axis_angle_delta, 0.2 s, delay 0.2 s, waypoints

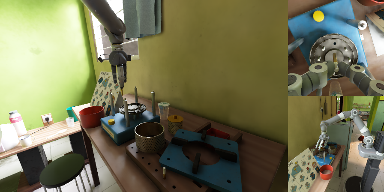R 644 143 269, 2 5 -100, 52 85 6, 0, tips 0 -13 175, 30 100 175, 0 11 177, -30 100 175. Base. Camera 233 -449 400, 67 69 -28, 70 -71 -7

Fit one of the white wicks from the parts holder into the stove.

position: 0.3 0.4 -5.8; rotation: 0.08 -0.40 0.91 1.4; gripper: 0.0; thumb: 0.0 2.6 -1.5; index: 0.0 0.0 0.0; middle: 0.0 -4.2 -2.7; ring: 0.0 0.0 0.0
base: 0.0 0.0 0.0
